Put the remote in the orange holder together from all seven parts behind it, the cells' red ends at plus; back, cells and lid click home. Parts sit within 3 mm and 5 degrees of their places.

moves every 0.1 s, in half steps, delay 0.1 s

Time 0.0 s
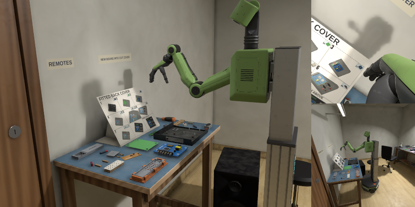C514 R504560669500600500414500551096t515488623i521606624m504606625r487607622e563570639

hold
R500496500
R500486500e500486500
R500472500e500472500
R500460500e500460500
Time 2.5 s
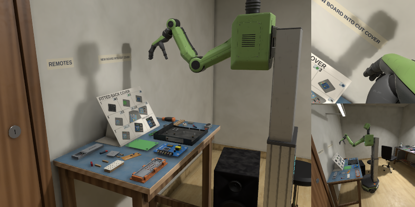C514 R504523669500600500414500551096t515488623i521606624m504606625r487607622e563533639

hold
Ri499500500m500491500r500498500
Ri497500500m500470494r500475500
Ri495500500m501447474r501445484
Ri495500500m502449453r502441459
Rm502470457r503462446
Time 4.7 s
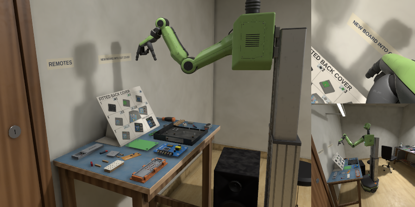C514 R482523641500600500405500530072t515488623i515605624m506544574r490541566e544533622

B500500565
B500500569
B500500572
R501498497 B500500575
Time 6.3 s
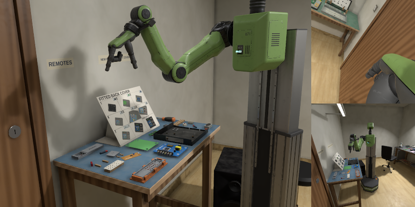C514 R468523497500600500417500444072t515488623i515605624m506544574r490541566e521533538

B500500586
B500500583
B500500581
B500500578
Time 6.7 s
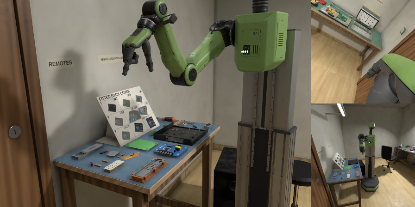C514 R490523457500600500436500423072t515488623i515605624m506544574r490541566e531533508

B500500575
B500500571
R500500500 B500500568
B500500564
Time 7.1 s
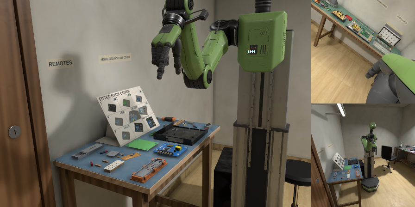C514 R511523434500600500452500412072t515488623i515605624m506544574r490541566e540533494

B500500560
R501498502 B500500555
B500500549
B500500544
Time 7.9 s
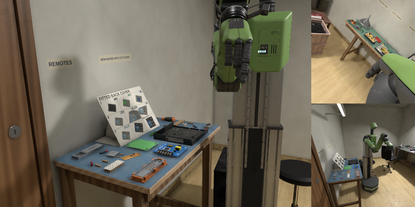C514 R551522407500600500480500402072t515488623i515605624m506544574r490541566e561533473

B500500516
R499500503 B500500510
B501500505
B506500501
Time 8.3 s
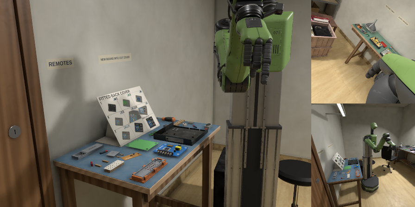C514 R559522404500600500485500401072t515488623i515605624m506544574r490541566e565533470

B518500500
B532500500
B545500500
B555500500
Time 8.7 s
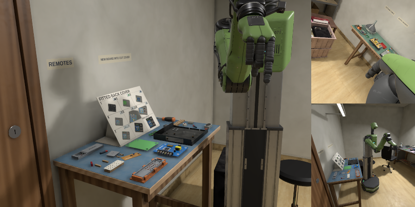C514 R558522397499600499485499401072t515488623i515605624m506544574r490541566e564533458

B562500500
B564500500
B562500500
B557500500
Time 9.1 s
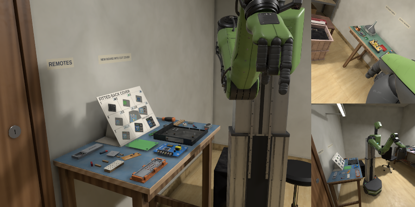C514 R554523373500600500485500401072t515488623i515605624m506544574r490541566e561533439

B550500501
B539500501
B526500500
B512500499
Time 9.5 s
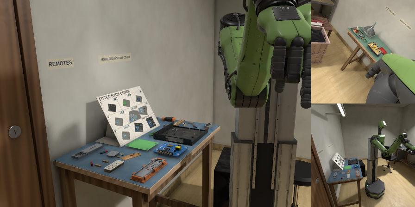C514 R551523349500600501485501401072t515488623i515605624m506544574r490541566e557533415

R502494511 B502500494
B499500484
B499500471
R496500500 B500500458
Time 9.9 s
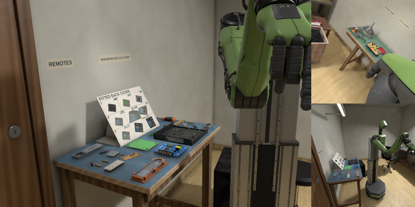C514 R549522350499600500483500401072t515488623i515605624m506544574r490541566e556533416

B500500447
B501500438
R499500503 B500500431
B500500425
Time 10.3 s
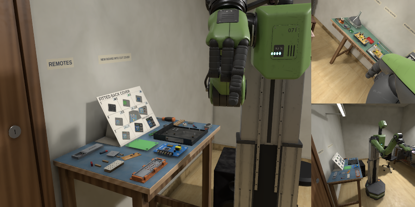C514 R524523363499600500467500406072t515488623i515605624m506544574r490541566e540533428

B500500421
B500500420
R498500501 B500500421
B500500423
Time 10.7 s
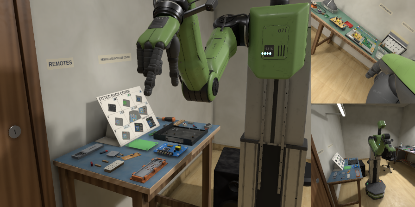C514 R498523384499600500449500414072t515488623i515605624m506544574r490541566e529533442

R501498502 B500500428
B500500436
B500500445
R501500497500500500500 B500500455
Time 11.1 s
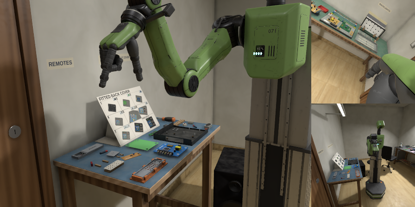C514 R475522414500600500430500428072t515488623i515605624m506544574r490541566e517533465

R501500497 B500500466
B500500478
hold
R502500496
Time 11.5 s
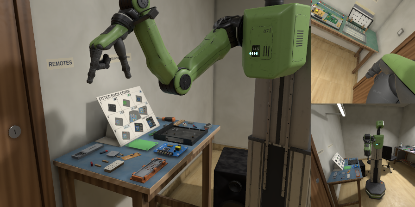C514 R468523426500600500424500435072t515488623i515605624m506544574r490541566e515533471

hold
hold
hold
hold
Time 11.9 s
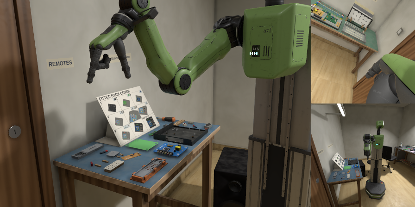C514 R468523425500600500424500435072t515488623i515605624m506544574r490541566e515533471

hold
R492520507501506497500t500502500i500496501
R481542515500514496500t500510501i500484501
R469572527499524491500t500513501i500483497
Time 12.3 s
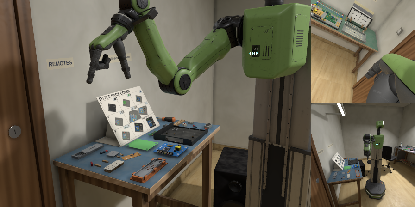C514 R467525426501600501423501437069t515489623i515603624m506544574r490541566e515535473

R460592539498532489500t500513499i500487493
R457606550500536488500t500512493i501487483
R459610556501536490500t500513485i500492488
R463612563500538493500t500511485i500497493
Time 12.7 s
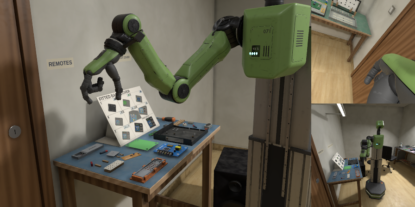C514 R460542433508600499412506453043t515505622i515583617m506544574r490541566e515543481

R467610567500538493500t500509494i500497497
R471608574501536495500t501514501i503485494m500500497r500500498
R474606580502536496500t500501497i500499498m500499500r500499500
R477602585503534498500t500497496m500500501r500500501
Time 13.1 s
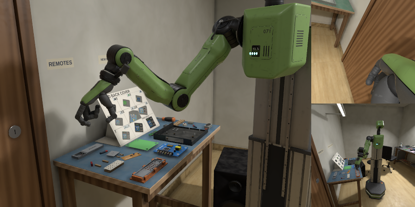C514 R452568449513599497403512481020t516522612i517570606m506544573r490541565e518555499

R479598588503534498500r500500501
R484596592503534501500
R488594595504532502500
R493588599504530502500
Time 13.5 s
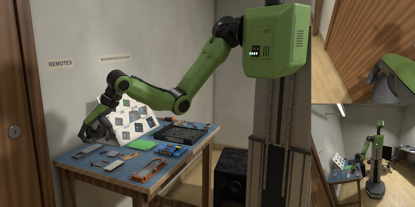C514 R448588467513599496401513506029t516516607i516577607m506544575r490540566e521561514

R496584604505530504500
R499578609505530504500
R501574613506530506500
R502568615504528507500
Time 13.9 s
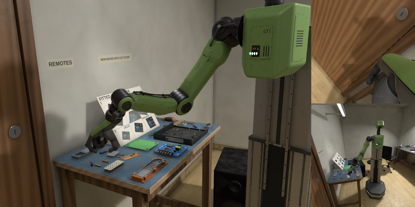C514 R447604486510599496404511525029t516516607i516577607m506544575r490540566e525564526

R504564615505526509500
R508556613505524509500
R509546608505520509500
R509534587504516507500
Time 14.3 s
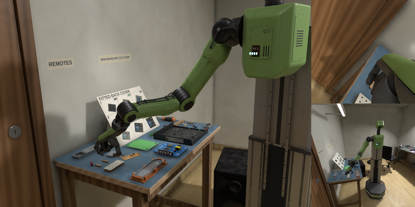C514 R447618509504600498410505543029t516516607i516577607m506544575r490540566e529564542

R506522561503512505500
R504508530
R502502511
hold
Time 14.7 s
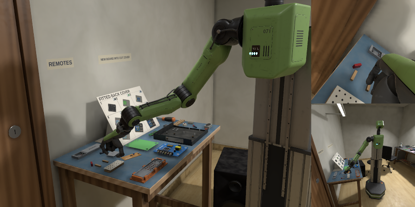C514 R448623523500600500414500551029t516516607i516577607m506544575r490540566e532562551

hold
R504498495
R509500492497502499500
R508500493
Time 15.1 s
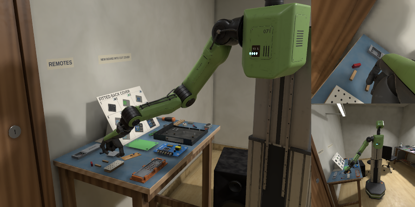C514 R448623523500600500414500551029t516516607i516577607m506544575r490540566e532562551

hold
hold
hold
R500504500
R502518499e500518500
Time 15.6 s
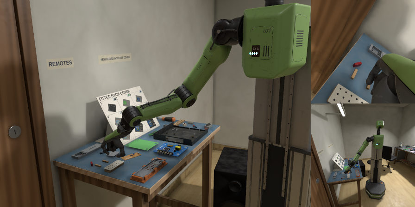C514 R449623522500600499415501552029t516516607i516577607m506544575r490540566e532562550

R502534499e500536500
R502546499e500546500
R499546498e499544498
R500540500e498542501
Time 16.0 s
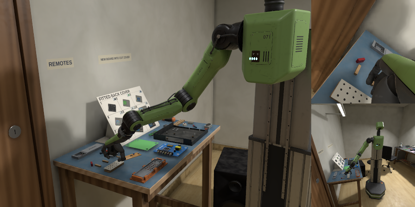C514 R449630522500600499415501552029t516516607i516577607m506544575r490540566e533571550

R500522500e498528501
hold
R500498500
hold
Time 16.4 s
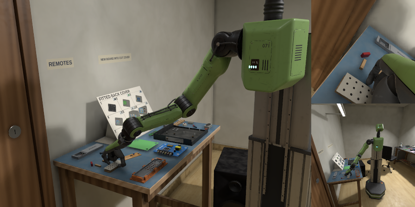C514 R449634522500600499415501552029t516516607i516577607m506544575r490540566e533574550

hold
Rt500501499
Rt501505499i501495500
hold
Rt501505500
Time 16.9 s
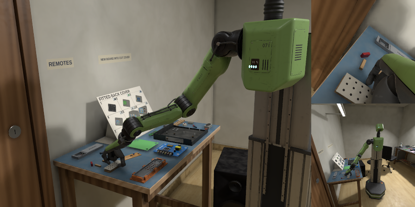C514 R449634522500600499415501552025t516519606i516575607m506544575r490540566e533574550

Ri500495500
hold
Rt500498500i500499500
Rt500501499i501498499m500500498r500500499
Rt500503499i501497499m500500497r500500497
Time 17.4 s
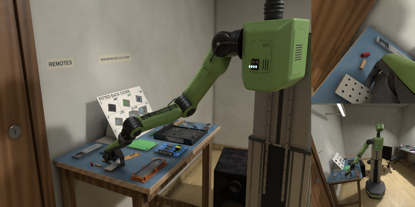C514 R449634522500600499415501552022t517520607i517571607m506544575r490540566e533574550

Rm500500497
Rt500505499i500495499m500500497r500500497
Ri500494499m500500497r500500497
Rm500500497
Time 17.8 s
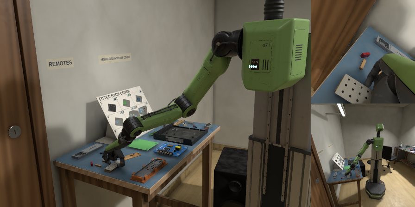C514 R449634522500600499415501552022t517521607i517572607m506544571r490540563e533574550

Rm500500497r500500497
R500492500502500499500
R500480500503500501500m500500497r500501497
R499462498504500502500
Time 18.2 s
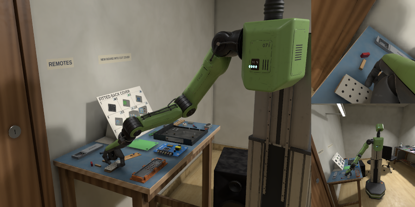C514 R449634522500600499415501552022t517521607i517571608m506544568r490540559e532574551

R502450499505500504500i501494498m500500497r500501498
R513446495505500504500
R531450489504500502500m500501498r500501499
R556454481
